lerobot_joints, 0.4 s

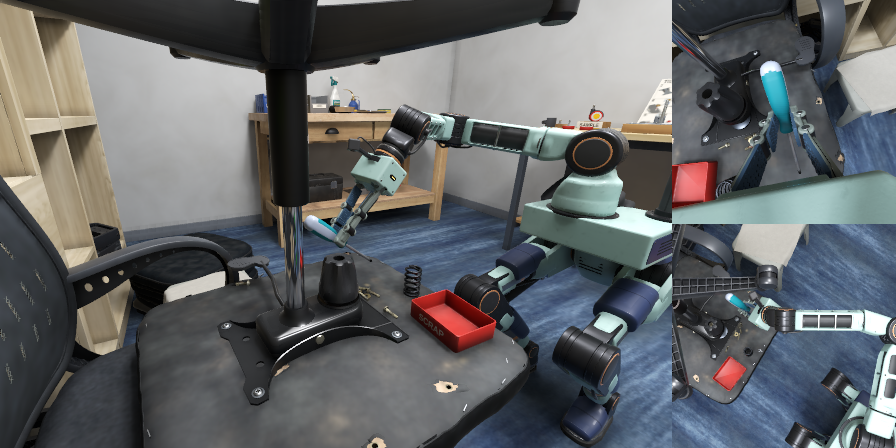R joints 75 84 95 109 74 -60 36, 641 -160 646, 64 3 -77, 6 -100 1, 21. Torso joints 25. Base. Camera 942 390 886, -45 -83 -33, -88 47 0
{"j1.pos": 75.0, "j2.pos": 84.2, "j3.pos": 95.2, "j4.pos": 108.9, "j5.pos": 74.5, "j6.pos": -60.0, "j7.pos": 36.0, "grip.pos": 15, "t1.pos": 25.1, "forward.pos": 0.0, "left.pos": 0.0, "turn_left.pos": 0.0}

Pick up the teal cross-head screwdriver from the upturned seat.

{"j1.pos": 80.0, "j2.pos": 90.1, "j3.pos": 96.7, "j4.pos": 121.1, "j5.pos": 51.5, "j6.pos": -55.4, "j7.pos": 50.6, "grip.pos": 0, "t1.pos": 27.9, "forward.pos": -0.2, "left.pos": 0.1, "turn_left.pos": 0.0}
